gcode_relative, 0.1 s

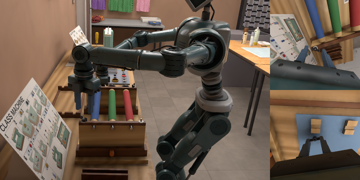R 545 -65 39, 1 1 -100, 44 -90 0, 33. L 492 475 212, 0 -1 -100, -92 38 -1, 46. Base. Camera 239 1362 651, 7 -93 -37, -99 -10 5

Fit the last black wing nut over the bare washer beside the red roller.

T1 G91 G1 X-2.9 Y-15.9 Z8.7 A0.0 B0.0 C0.0 S0.0
T2 G91 G1 X-1.4 Y-21.0 Z0.7 A0.1 B0.0 C1.8 S45.6
